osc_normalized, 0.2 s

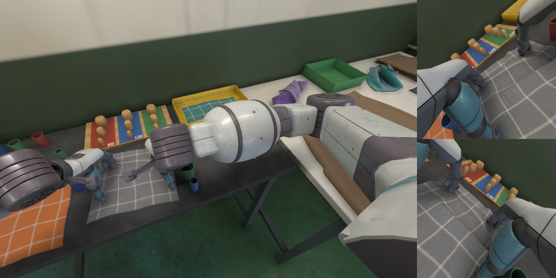R 575 -85 20, 1 0 -100, 100 -5 1, 119, tips 22 -13 152, 30 127 154, 6 128 155. L 623 86 20, 0 -1 -100, -92 39 0, 93, tips 21 -4 153, 30 -116 154, 6 -117 153. Head -32 49. Camera 219 -41 530, 56 -35 -75, -52 -85 0

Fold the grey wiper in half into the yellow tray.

[0.000, 0.000, 0.000, 0.000, 0.000, 0.000, -1.00, 0.000, 0.000, 0.000, 0.000, 0.000, 0.000, 0.000, 0.012, 0.002, -0.008, 0.003, 0.001, 0.000, 0.000, 0.000, -0.39, -0.003, -0.038, -0.002, 0.000, 0.024, 0.001, 0.001, 0.018, 0.006, 0.000, 0.000]
